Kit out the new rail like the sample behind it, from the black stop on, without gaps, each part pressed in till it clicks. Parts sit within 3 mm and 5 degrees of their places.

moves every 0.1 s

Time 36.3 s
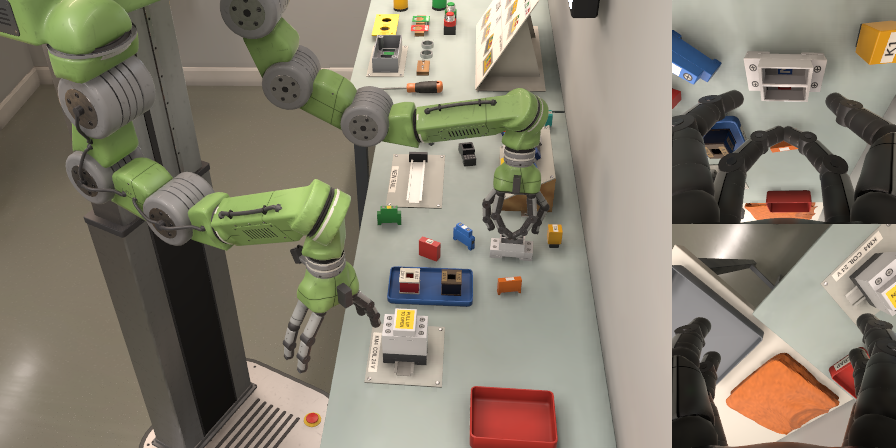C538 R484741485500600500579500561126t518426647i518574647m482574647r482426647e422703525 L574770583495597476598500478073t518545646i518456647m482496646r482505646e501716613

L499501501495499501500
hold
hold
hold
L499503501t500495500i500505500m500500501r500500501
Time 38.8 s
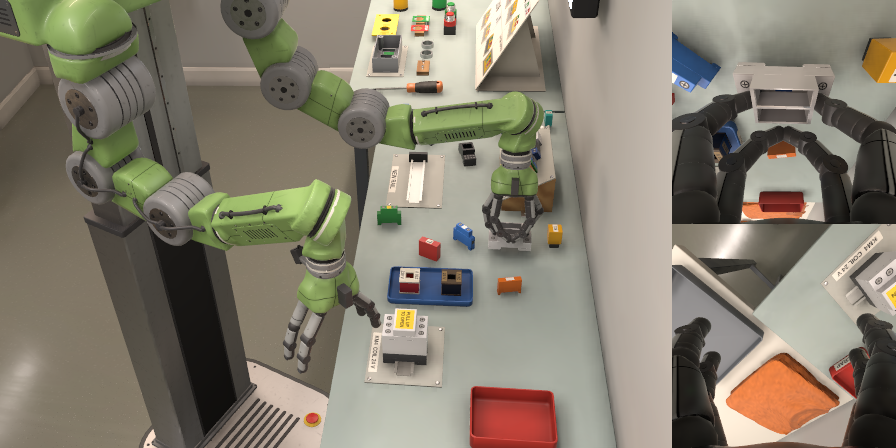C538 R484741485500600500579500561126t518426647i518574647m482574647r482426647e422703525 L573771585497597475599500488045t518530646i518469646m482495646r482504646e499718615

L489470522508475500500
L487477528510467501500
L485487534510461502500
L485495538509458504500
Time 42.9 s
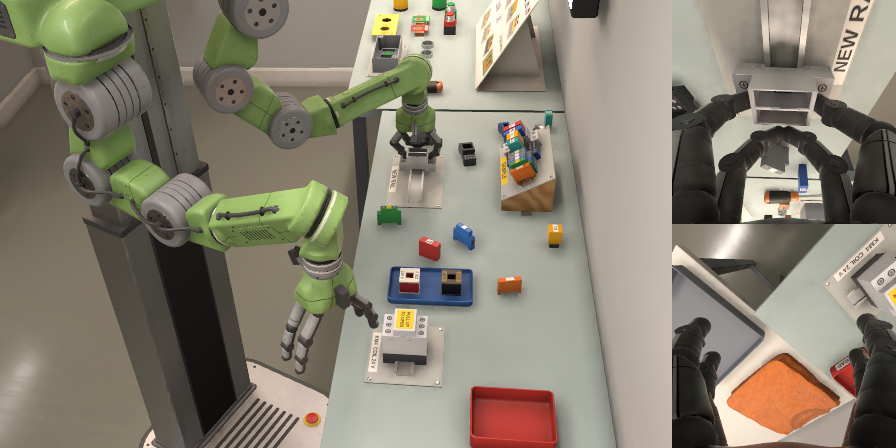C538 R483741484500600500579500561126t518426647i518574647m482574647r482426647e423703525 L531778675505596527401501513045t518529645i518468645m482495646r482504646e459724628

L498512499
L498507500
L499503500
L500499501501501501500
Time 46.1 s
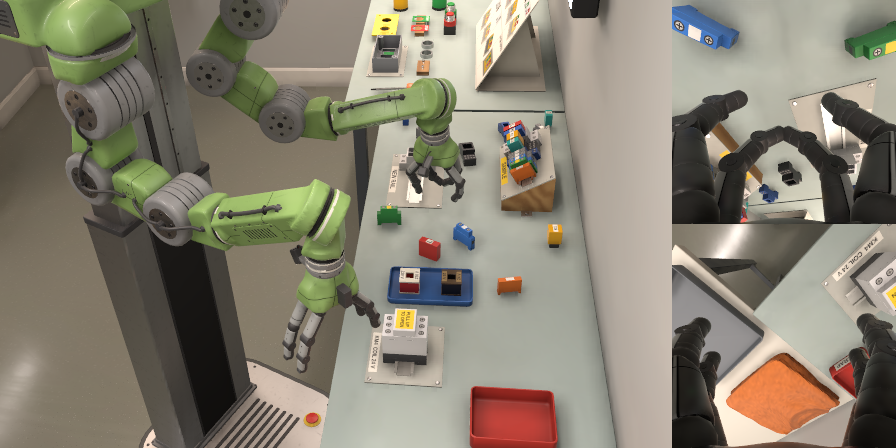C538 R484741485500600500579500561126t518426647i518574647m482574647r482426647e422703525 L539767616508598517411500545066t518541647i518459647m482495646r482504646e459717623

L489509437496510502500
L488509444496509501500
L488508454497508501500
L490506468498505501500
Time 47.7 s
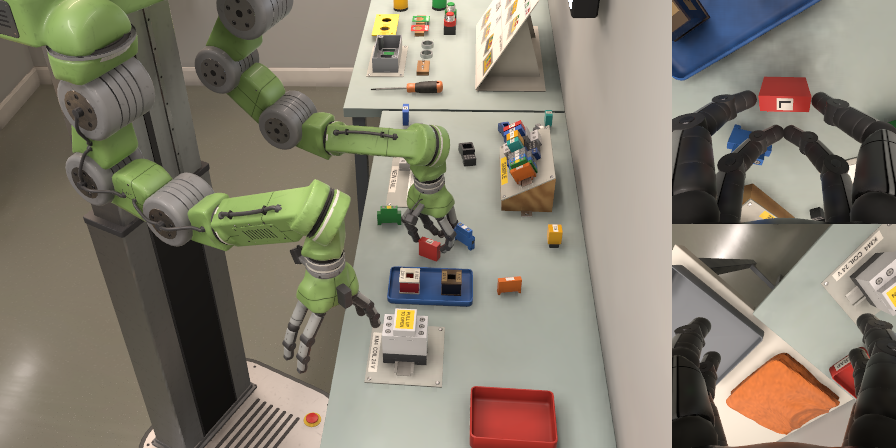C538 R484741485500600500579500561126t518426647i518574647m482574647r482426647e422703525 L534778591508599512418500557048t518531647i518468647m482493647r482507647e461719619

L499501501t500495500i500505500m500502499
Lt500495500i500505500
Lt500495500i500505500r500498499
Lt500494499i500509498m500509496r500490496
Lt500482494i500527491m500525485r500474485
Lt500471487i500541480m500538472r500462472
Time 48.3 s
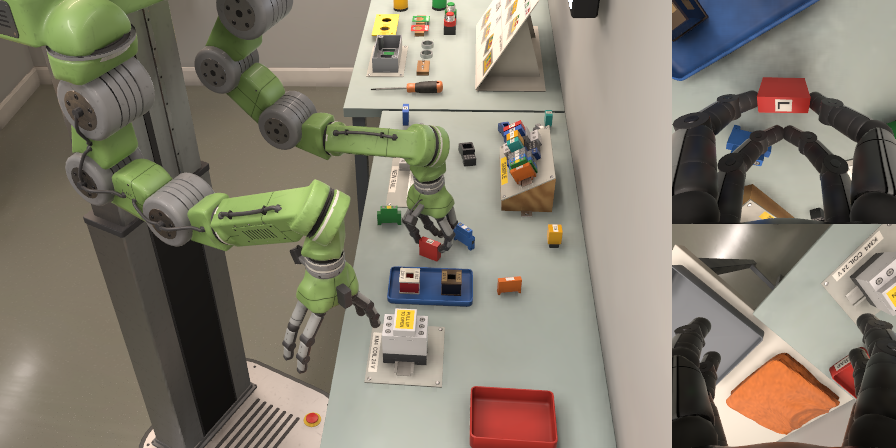C538 R484741485500600500579500561126t518426647i518574647m482574647r482426647e422703525 L534778591508599512418500557039t518527647i518472647m482494646r482505647e460719619

Lt500468485i500544477m500541468r500460468
L499499500t500468485i500544477m500541469r500459468
Lt500469486r500460469
L499498501
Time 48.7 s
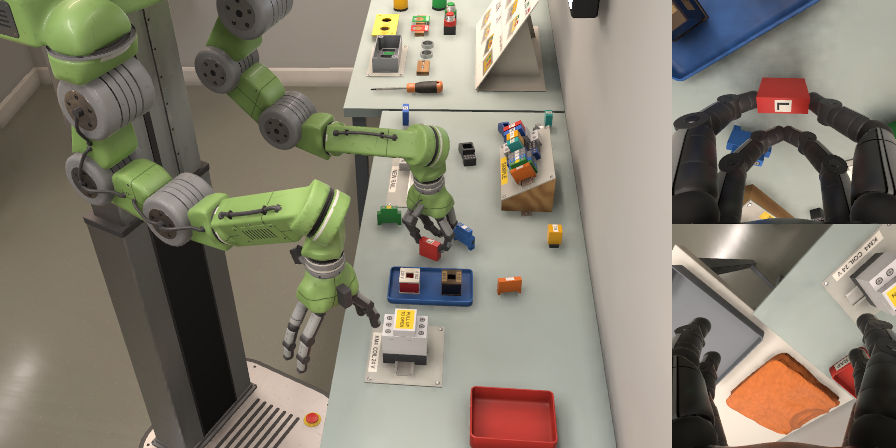C538 R484741485500600500579500561126t518426647i518574647m482574647r482426647e422703525 L534778591508599512418500557037t518525646i518472646m482496646r482505646e460719619

L501494504500504500500
L503487509500509500500
L507476518500516500500
L510468526499524500500
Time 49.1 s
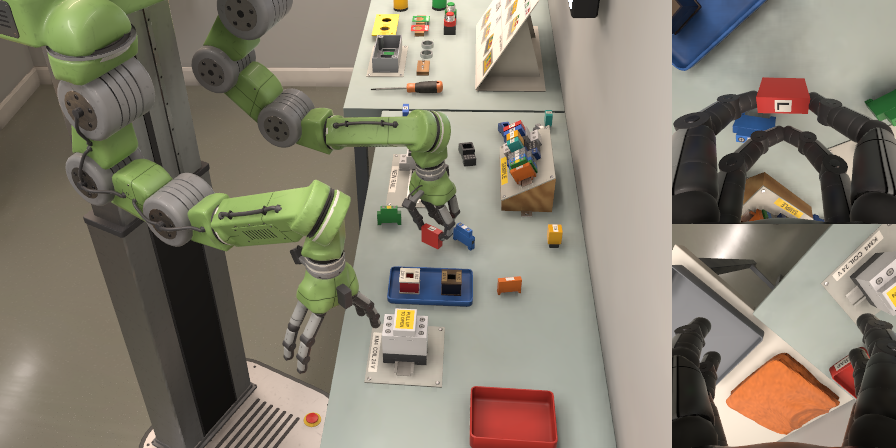C538 R484741485500600500579500561126t518426647i518574647m482574647r482426647e422703525 L536771596510599510429500571037t518525646i518472646m482496646r482505646e460718620

L512469534500533500500
L512475539500538500500
L511485541501541500500
L509494541501542500500
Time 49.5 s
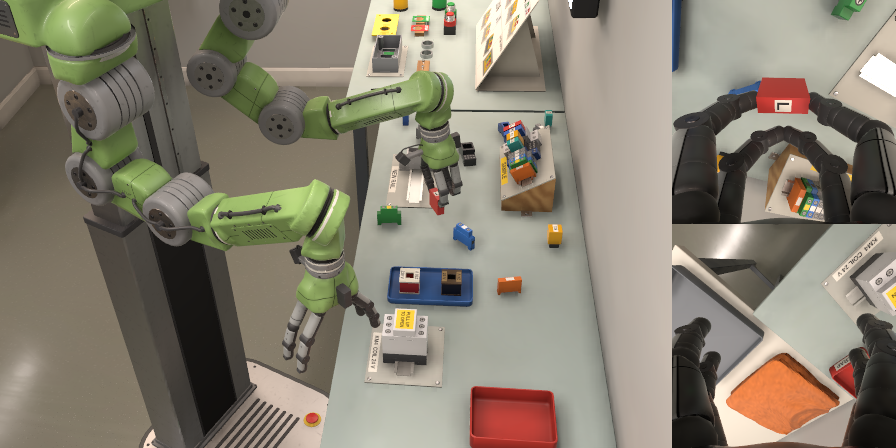C538 R484741485500600500579500561126t518426647i518574647m482574647r482426647e422703525 L541763612513599503477501597037t518525646i518472646m482496646r482505646e459718622

L506499541501542500500
L504500541500542500500
L500499541500542500500
L497500542501543500500
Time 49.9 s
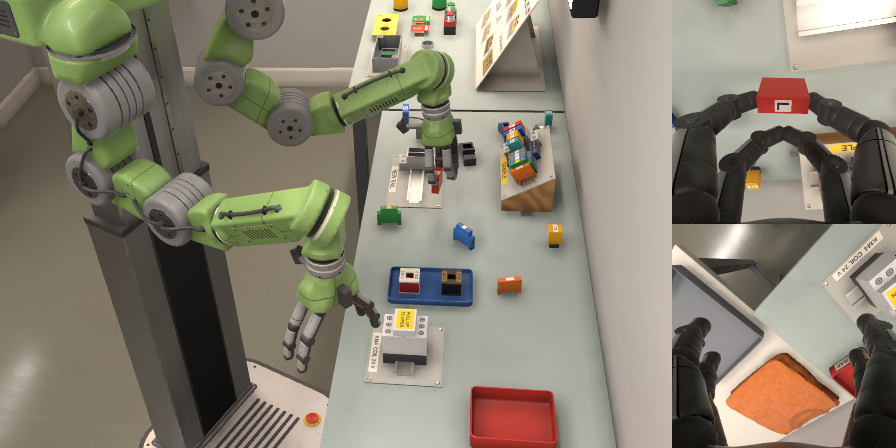C538 R484741485500600500579500561126t518426647i518574647m482574647r482426647e422703525 L543763628512599494536501593037t518525646i518472646m482496646r482505646e461720625

L495500542501543499500
L493499541501542499500
L490499542501542500500
L487499543501542500500
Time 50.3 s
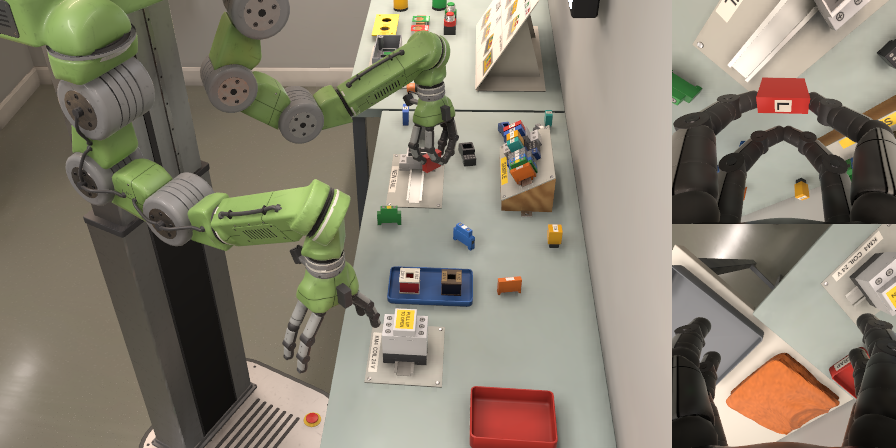C538 R484741485500600500579500561126t518426647i518574647m482574647r482426647e422703525 L540763646507599488583501555037t518525646i518472646m482496646r482505646e464721628

L485500544501542500500
L484499543501541500500
L484499538500536500500e508494512
L485499532500530500500
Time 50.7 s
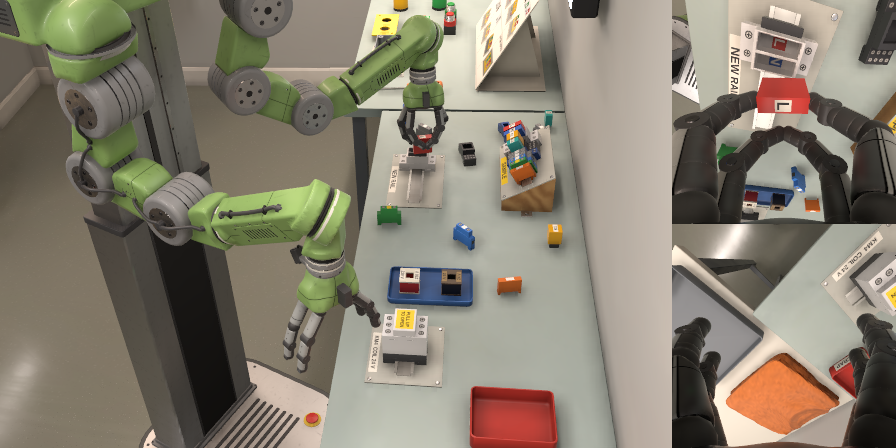C538 R484741485500600500579500561126t518426647i518574647m482574647r482426647e422703525 L534763663500599485600500503037t518525646i518472646m482496646r482505646e468720634

L489501522501520500500
L493503512501512500500
L496502505501506500500
L498500502
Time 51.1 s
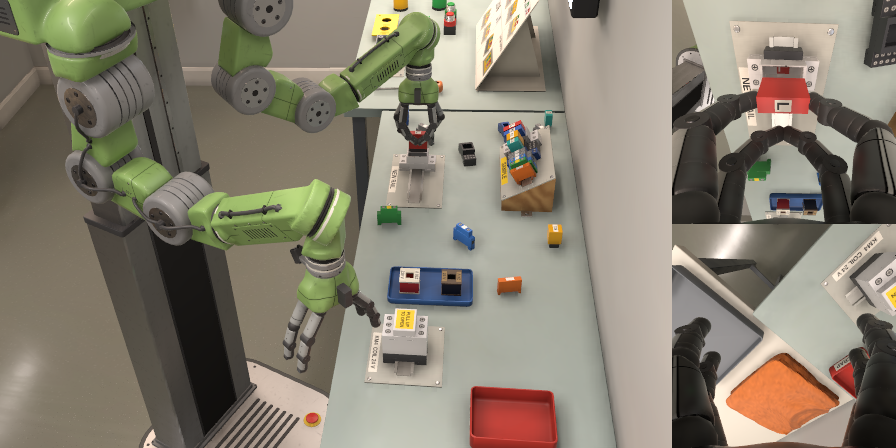C538 R484741485500600500579500561126t518426647i518574647m482574647r482426647e422703525 L531764668498599486599500487037t518525646i518472646m482496646r482505646e470720636

hold
hold
L498499500
hold
hold
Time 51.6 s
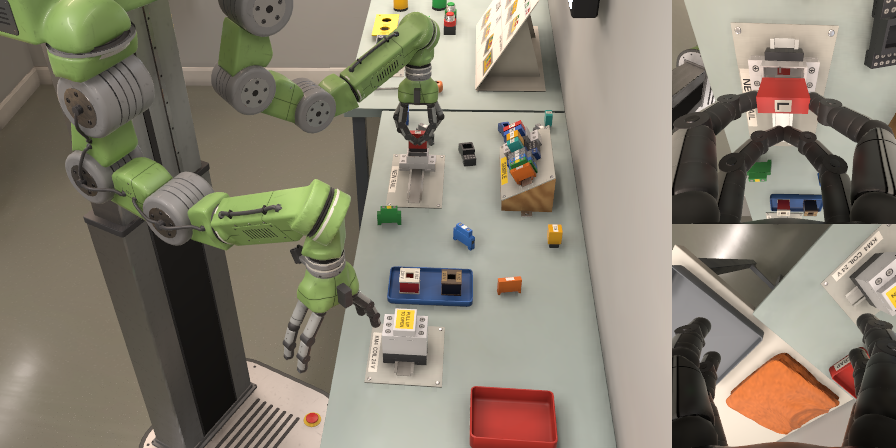C538 R484741485500600500579500561126t518426647i518574647m482574647r482426647e422703525 L531764668498599486599500487037t518525646i518472646m482496646r482505646e470721636

hold
L499501501500501499500
L499503503
L499505504
L499505503
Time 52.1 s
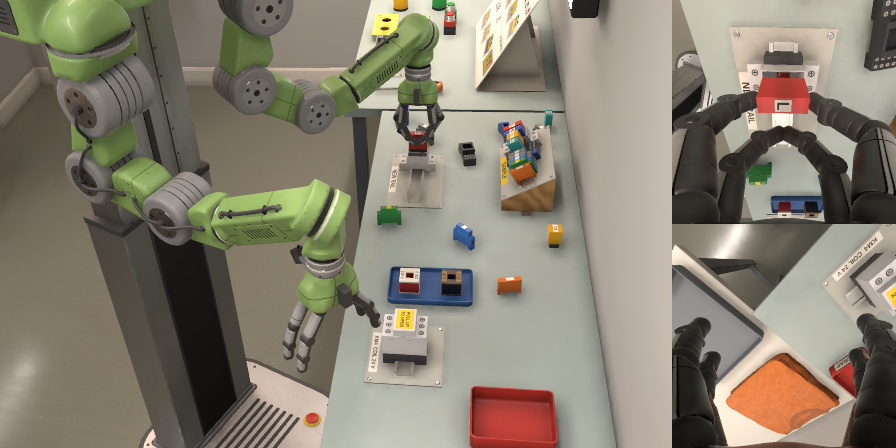C538 R484741485500600500579500561126t518426647i518574647m482574647r482426647e422703525 L531765669498599486599500486037t518525646i518472646m482496646r482505646e470722637

L499505501501501500500
L499505500
L499507500
L499509500
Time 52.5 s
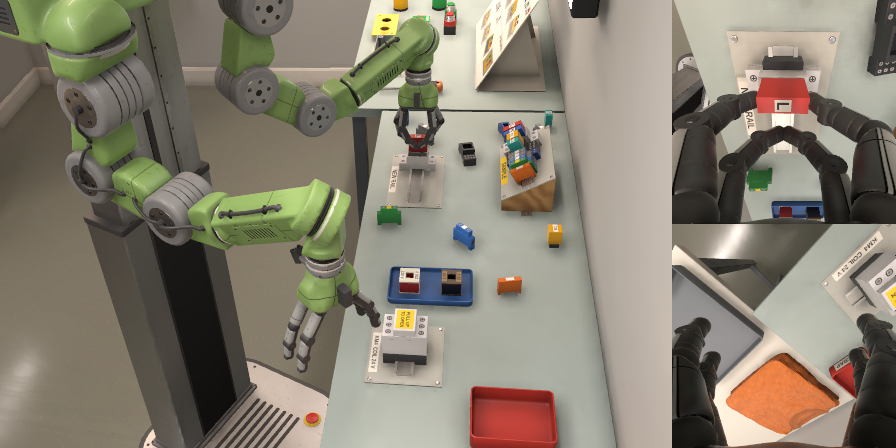C538 R484741485500600500579500561126t518426647i518574647m482574647r482426647e422703525 L531768670498599487599500485037t518525646i518472646m482496646r482505646e470723636

L499510500
L498511499
L498511499
L498508499
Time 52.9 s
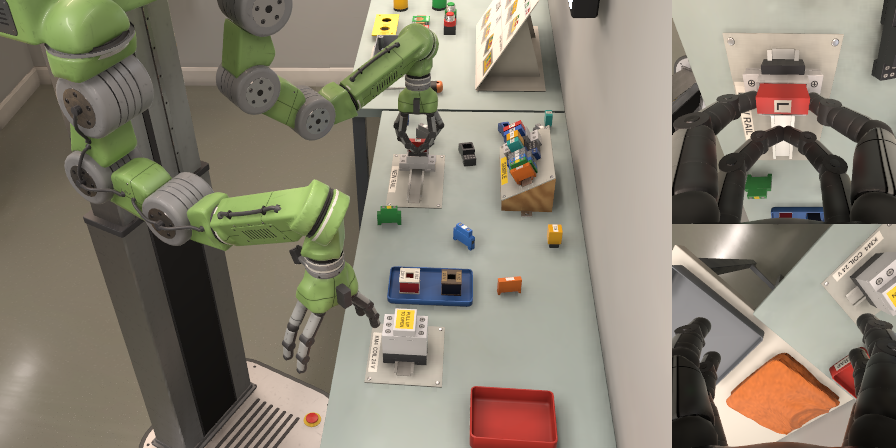C538 R484741485500600500579500561126t518426647i518574647m482574647r482426647e422703525 L531771670499599488599499485037t518525646i518472646m482496646r482505646e469725636

L498504499
L499500500
hold
L499500500
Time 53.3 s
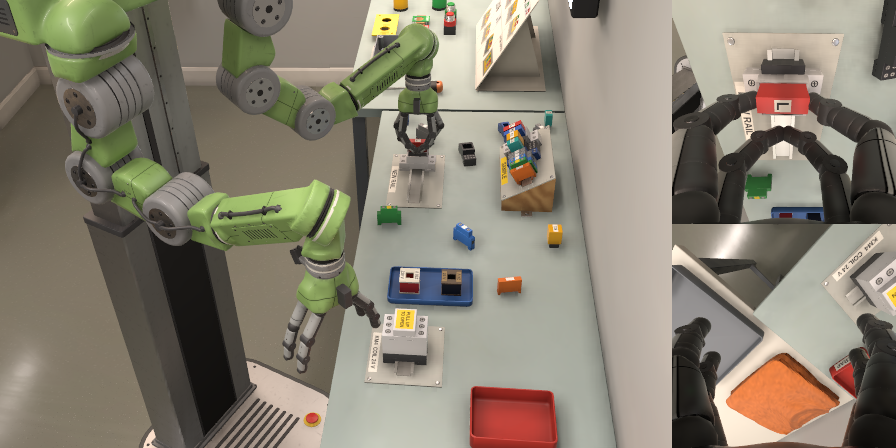C538 R484741485500600500579500561126t518426647i518574647m482574647r482426647e422703525 L531771670498599488599500485037t518525646i518472646m482496646r482505646e469725636

hold
hold
Lt500511500i500500499
Lt500523500i500485501
Lt500524500i500484501
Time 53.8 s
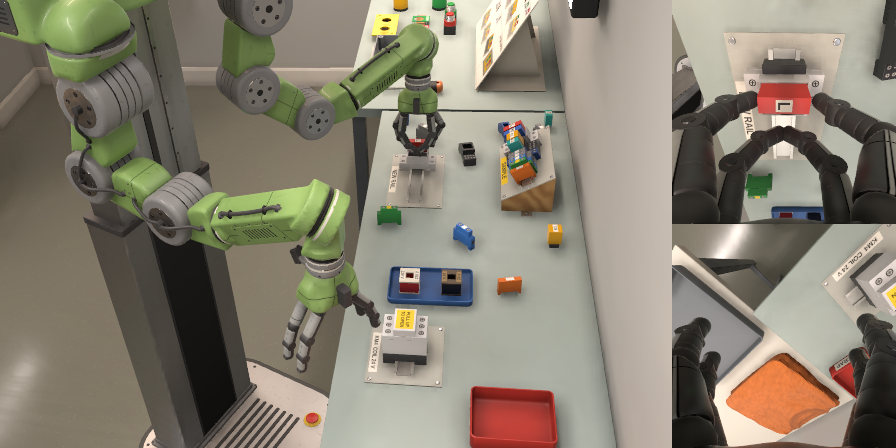C538 R484741485500600500579500561126t518426647i518574647m482574647r482426647e422703525 L531771670498599487599500485056t518539646i518467646m482496646r482505646e469725636

Lt500522498i500482501
Lt500502500i500491500
Lt500494501i500499500
Lt500490502i500503500
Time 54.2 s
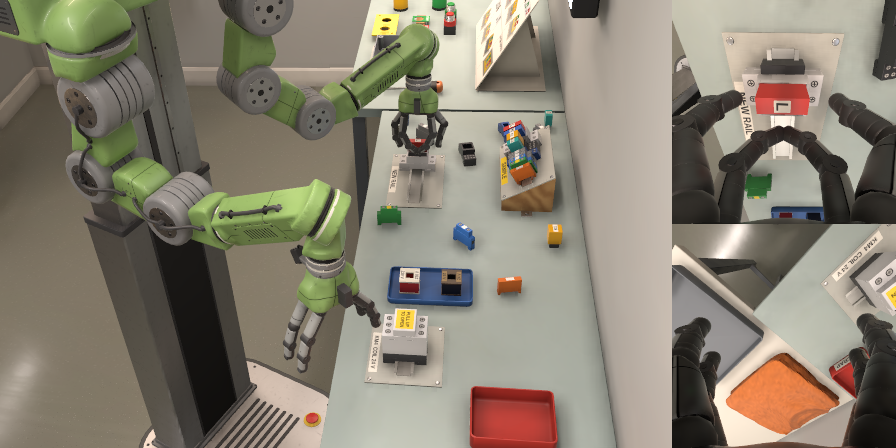C538 R484741485500600500579500561126t518426647i518574647m482574647r482426647e422703525 L531771670498599487599500485074t518545646i518455647m482496646r482505646e469725636

Lt500494501i500504500
hold
hold
hold
L499493500
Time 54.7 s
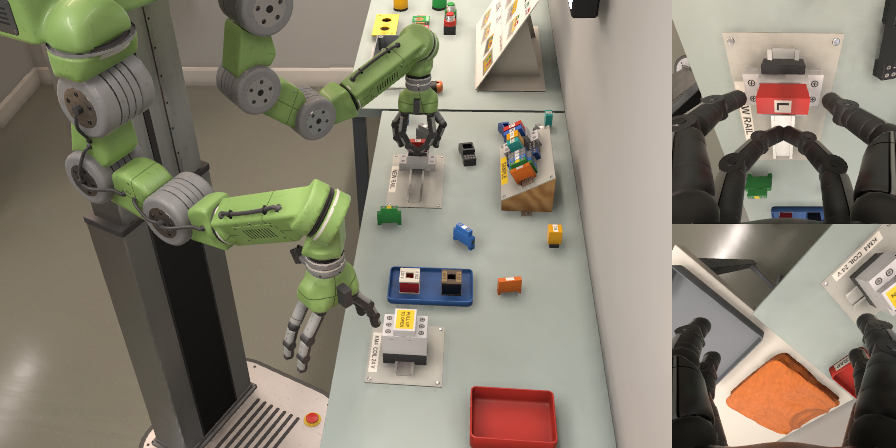C538 R484741485500600500579500561126t518426647i518574647m482574647r482426647e422703525 L531771670498599487599500485067t518542647i518458647m482496646r482505646e469725636

L499487500
L499484502
L499485506502500500500
L500490512505499499500
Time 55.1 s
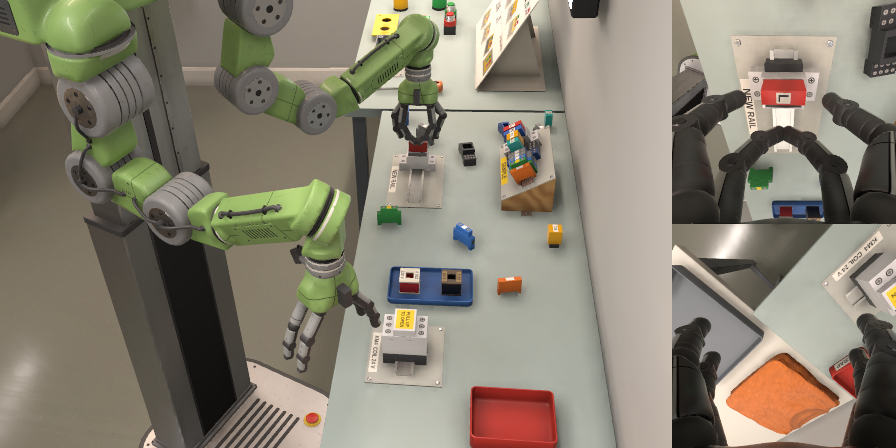C538 R484741485500600500579500561126t518426647i518574647m482574647r482426647e422703525 L531765671498599489599500485067t518542647i518458647m482496646r482505646e470722637

L500495517508499499500
L500500518508500499500
L500503514507500499500
L500506508
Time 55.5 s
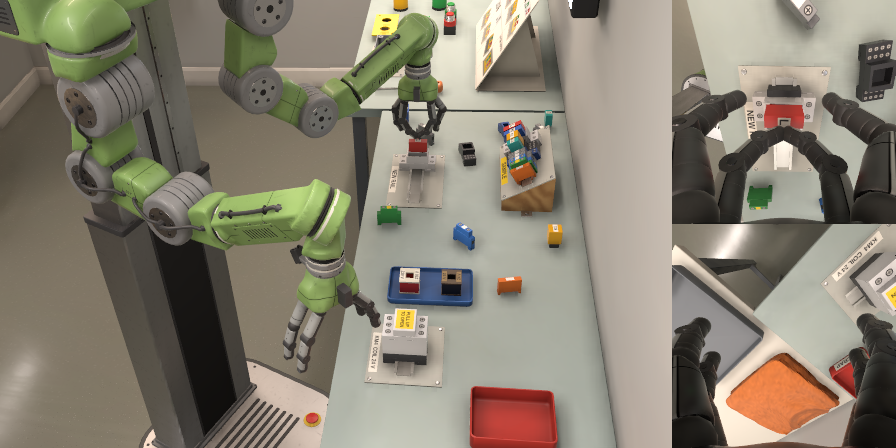C538 R484741485500600500579500561126t518426647i518574647m482574647r482426647e422703525 L532766678500600499599500486067t518542647i518458647m482496646r482505646e471724637

L499509503
L498511500
L497512499
L496517498
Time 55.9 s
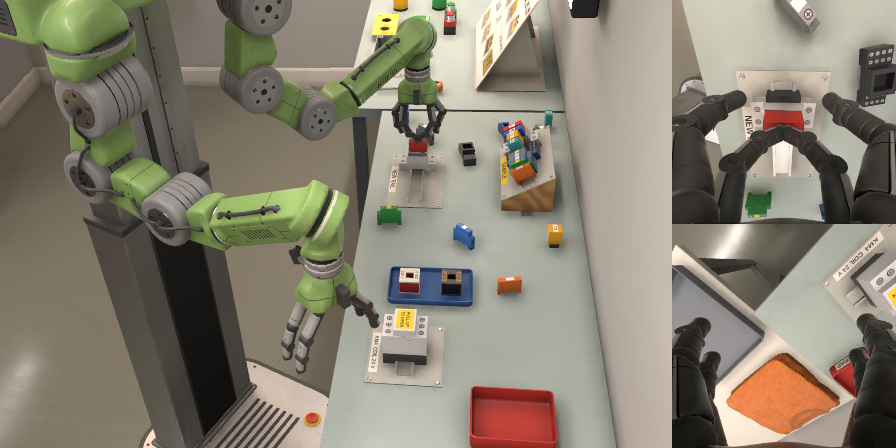C538 R483741485500600500579500561126t518426647i518574647m482574647r482426647e422703525 L532768678501600500599499486067t518542647i518458647m482496646r482504646e470726637

L496520498
L497517499
hold
hold
hold
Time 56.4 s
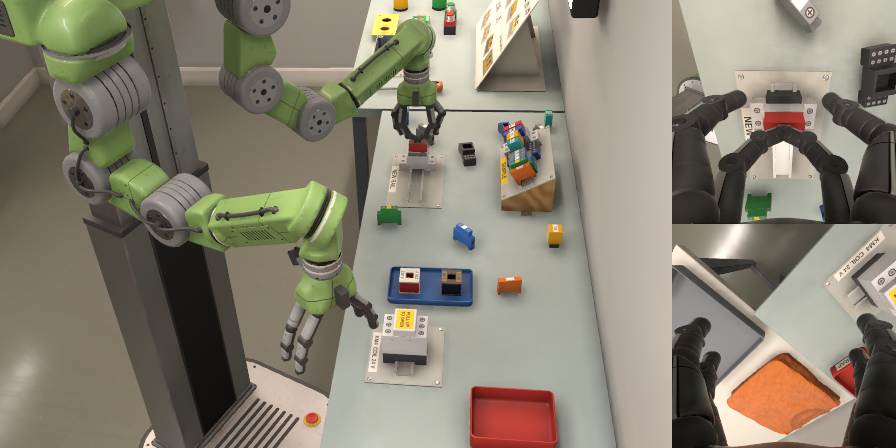C538 R483741484500600500579499561126t518426647i518574647m482574647r482426647e422703525 L532769678502600499599498486067t518542647i518458647m482496645r482505645e470727638

L497513499
L497508499
L498500499501499502500
L498492501501497501500
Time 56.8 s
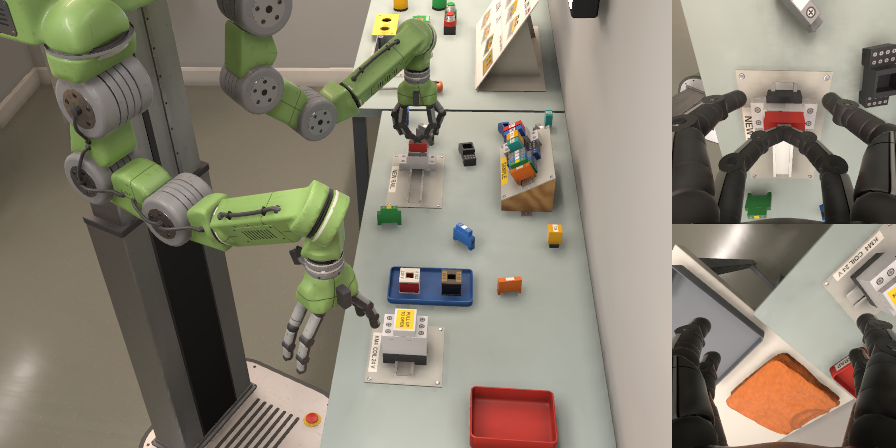C538 R484741485500600500579500561126t518426647i518574647m482574647r482426647e422703525 L532768678500600499599500486067t518542647i518458647m482496645r482505646e470726637

L498489508501491500500
L498490516500484500500
L499495525500474500500
L500498533500467500500
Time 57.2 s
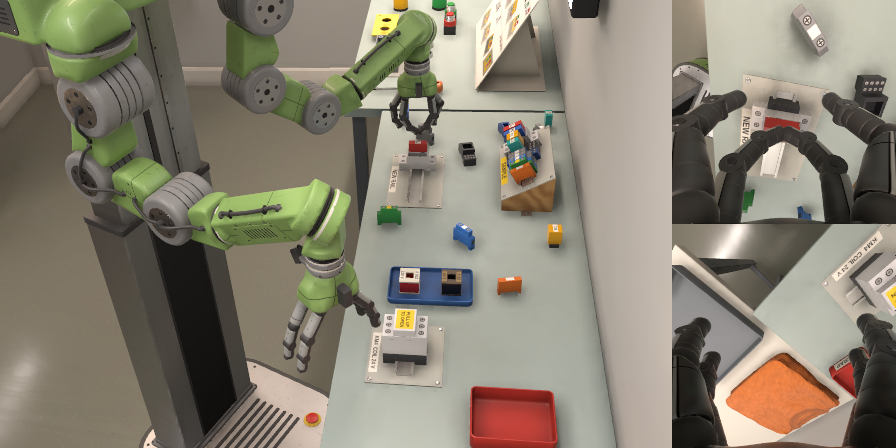C538 R484741485500600500579500561126t518426647i518574647m482574647r482426647e422703525 L532765685500600499600500509067t518542647i518458647m482496646r482505646e472723641

L501499539501461500500
L501500542501459500500
L500502545501458500500
L499504545500458500500
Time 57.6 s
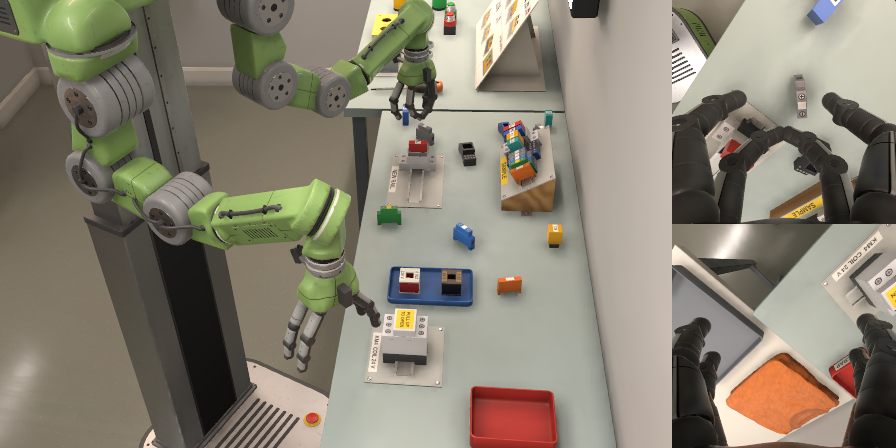C538 R484741485500600500579500561126t518426647i518574647m482574647r482426647e422703525 L533766702500600499578501562067t518542647i518458647m482496646r482505646e478719650

L498507546501457499500
L497509545501459499500
L497509540501464500500
L497507533501470500500
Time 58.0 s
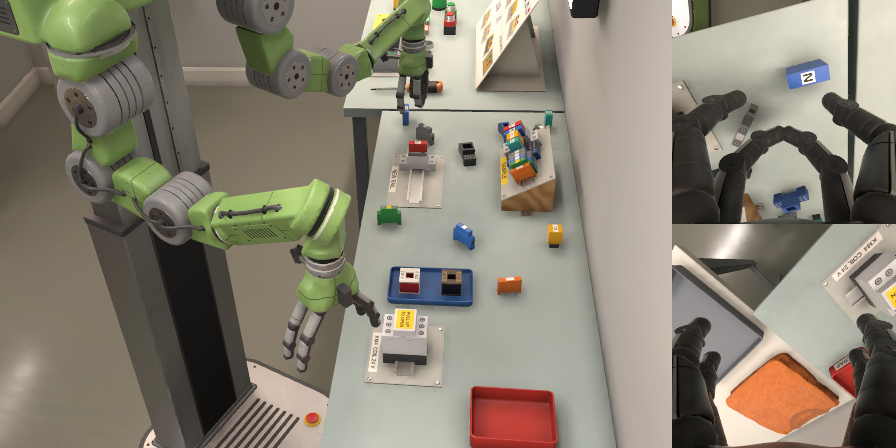C538 R484741485500600500579500561126t518426647i518574647m482574647r482426647e422703525 L532770721500600499531501595067t518542647i518458647m482496646r482505646e483713662

L497505523501479500500
L498503513501487499500
L498500505501494499500
L498500501
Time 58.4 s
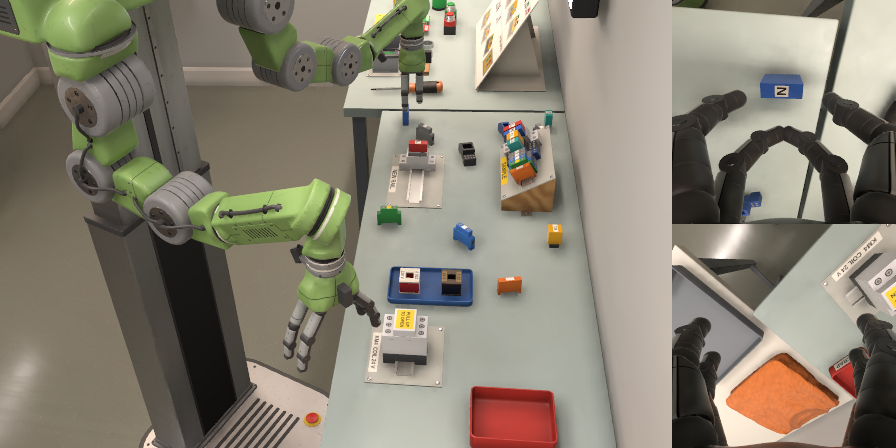C538 R484741485500600500579500561126t518426647i518574647m482574647r482426647e422703525 L532772728500600499509501600067t518542647i518458647m482496646r482505646e484711667

hold
hold
L499503498t500497500i500503500m500521489r500478489
L499508497t500495500i500505500m500499501r500501501
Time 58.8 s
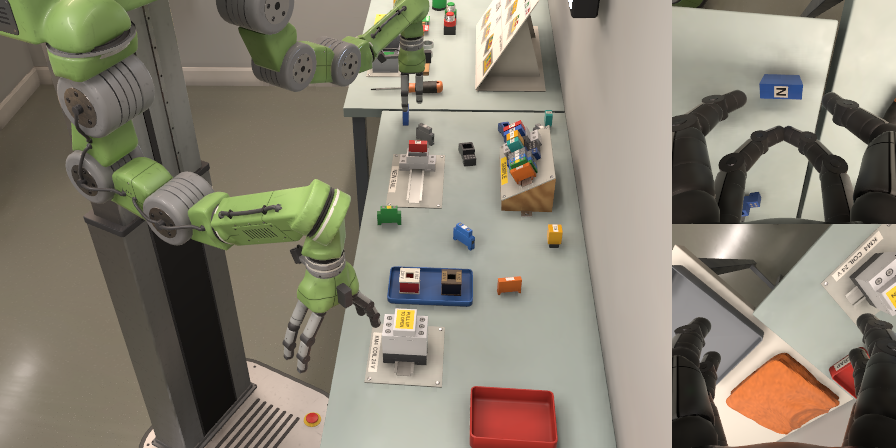C538 R484741485500600500579500561126t518426647i518574647m482574647r482426647e422703525 L532772727500600500509500600066t518541647i518459647m482495646r482505646e484711667

L498512497t500495500m500498501
L499514498t500495500i500505500r500501500
L499512499501500500500t500495500i500505500
L499508500t500495500i500505500
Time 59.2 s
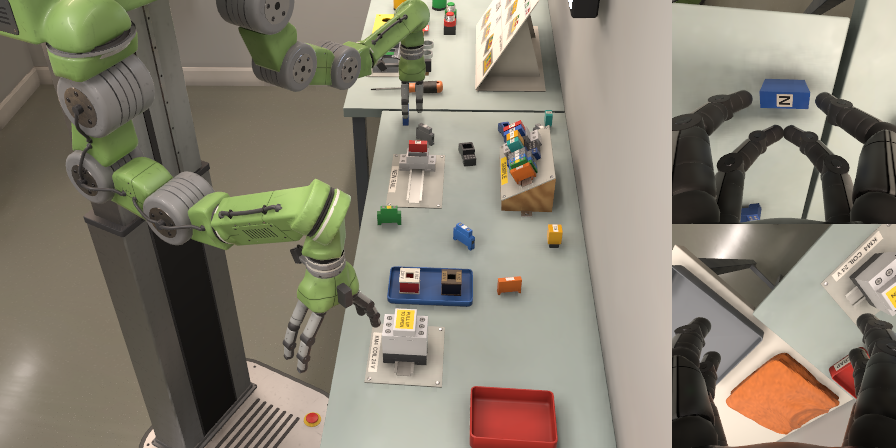C538 R484741485500600500579500561126t518426647i518574647m482574647r482426647e422703525 L532778727500600500509500600054t518535647i518464647m482493647r482507647e484713666

L498504500t500494500i500505500
Lt500494500i500506500r500499500
Lt500494500i500506500m500502500r500498500
Lt500494500i500506500
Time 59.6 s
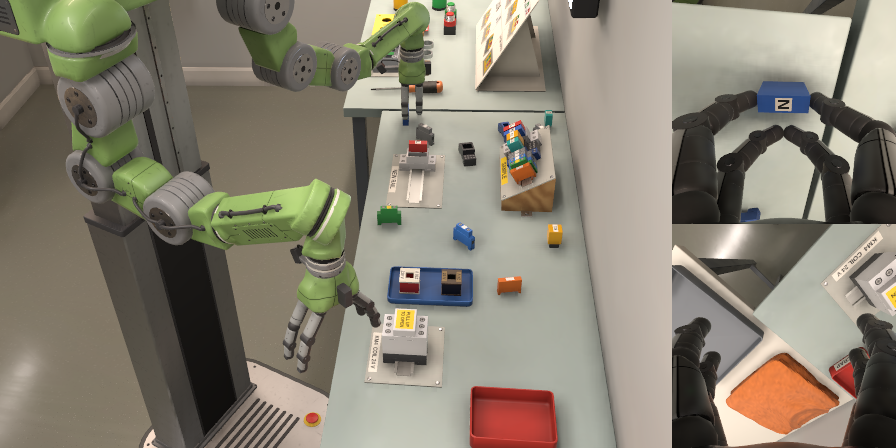C538 R484741485500600500579500561126t518426647i518574647m482574647r482426647e422703525 L532779727500600500509500600042t518528647i518470647m482493647r482507647e484714666

Lt500498499i500502499m500502499r500498499
L499499499t500487496i500519494m500517490r500482490
Lt500476490i500536485m500532478r500468478e501502501
Lt500468485i500545477m500540468r500460468
